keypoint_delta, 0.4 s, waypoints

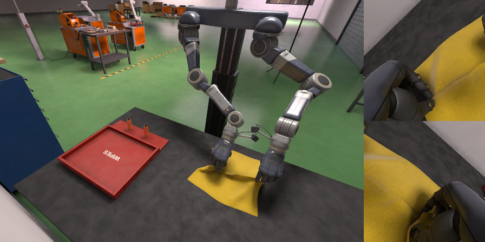R 196 636 496, -5 100 -8, -54 -10 -84, 16, tips 17 25 125, 15 68 125, 6 43 74, -10 40 66, -21 39 60. L 336 598 416, 0 100 0, 54 0 84, 0, tips 19 -39 123, 21 -53 124, 7 -45 62, -10 -43 56, -22 -42 51. Base. Camera 654, 2 59 80, 100 -3 0

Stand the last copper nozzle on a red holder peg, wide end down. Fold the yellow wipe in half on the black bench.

R481502515491499488507502514t500514497i501488497m500500497r500500498l500500498 L499501500501500500502500500t499482492i498516492m500500500r500500500l500500500 B500500500
